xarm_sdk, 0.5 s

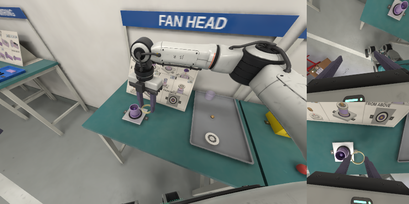R 483 -41 903, -1 0 -100, -64 -77 1, 53. L 304 356 1085, 0 0 -100, 0 -100 0, 128. Base. Head -10 45. Camera 150 -14 1271, 70 -12 -71, -17 -99 0
right.set_servo_cartesian([482.6, -41.2, 903.3, 179.3, 0.4, -40.0])
right.set_gripper_position(350)
left.set_servo_cartesian([303.6, 356.4, 1084.7, -179.9, 0.0, 0.0])
left.set_gripper_position(850)
base.move(0.0, 0.0, 0.0)
head.move(-9.9, 45.0)

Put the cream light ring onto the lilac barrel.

right.set_servo_cartesian([523.3, 23.0, 895.1, 180.0, 0.1, -39.9])
right.set_gripper_position(288)
left.set_servo_cartesian([303.8, 356.3, 1084.8, -180.0, 0.0, 0.0])
